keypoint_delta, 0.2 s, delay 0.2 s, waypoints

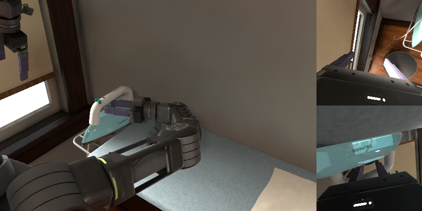R -181 575 914, -94 9 32, -32 0 -95, 41. L -477 383 856, -27 94 20, 76 34 -56, 110. Camera 1525, 0 53 85, 100 0 0

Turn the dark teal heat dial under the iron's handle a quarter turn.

R485500470540499545518500570 L499500501502499498502501499
